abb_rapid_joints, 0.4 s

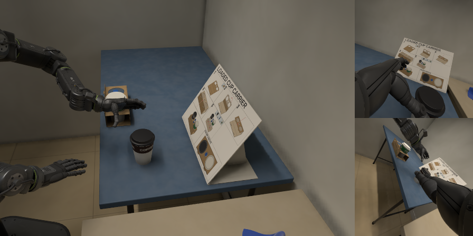R joints 60 57 -88 128 54 -34 11, 390 -61 877, 8 19 -98, 39 90 21, 25, tips 47 87 63, 23 120 81, 4 129 85, -15 122 81, -33 101 74. L joints 9 60 -40 125 -26 -57 149, 519 256 924, 77 -44 -46, -57 -80 -19, 81, tips 12 31 90, 18 -109 90, 4 -109 92, -10 -109 90, -25 -103 72. Torso joints 719. Base. Camera 792 -603 1550, -10 81 -57, 99 15 4
T_ROB_R: MoveAbsJ [59.8,57.0,-87.8,127.8,54.1,-33.6,11.1], vmax, fine, tool0;
T_ROB_R: g_MoveTo 25.1;
T_ROB_R: Set_thumb [46.9,87.0,62.6];
T_ROB_R: Set_index [22.7,120.4,80.8];
T_ROB_R: Set_middle [3.7,129.1,85.2];
T_ROB_R: Set_ring [-15.3,121.9,81.4];
T_ROB_R: Set_little [-32.9,101.5,74.0];
T_ROB_L: MoveAbsJ [8.8,59.7,-39.8,124.9,-26.3,-57.5,149.2], vmax, fine, tool0;
T_ROB_L: g_MoveTo 80.6;
T_ROB_L: Set_thumb [12.2,30.5,89.6];
T_ROB_L: Set_index [18.0,-109.2,90.3];
T_ROB_L: Set_middle [3.5,-109.0,92.0];
T_ROB_L: Set_ring [-10.5,-108.8,89.5];
T_ROB_L: Set_little [-25.2,-103.4,72.1];
Set_torso [719.4];
Set_base [0.0,0.0,0.0];

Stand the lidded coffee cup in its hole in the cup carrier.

T_ROB_R: g_MoveTo 25.5;
T_ROB_R: Set_ring [-15.5,121.7,81.6];
T_ROB_R: Set_little [-33.7,102.8,71.8];
T_ROB_L: MoveAbsJ [5.8,55.4,-42.0,117.2,-35.7,-53.3,154.6], vmax, fine, tool0;
T_ROB_L: Set_thumb [12.3,31.1,88.8];
T_ROB_L: Set_index [17.9,-109.9,89.6];
T_ROB_L: Set_middle [3.6,-110.6,90.7];
T_ROB_L: Set_ring [-10.4,-110.1,88.2];
T_ROB_L: Set_little [-25.5,-105.4,69.5];
Set_base [0.0,-0.2,0.0];
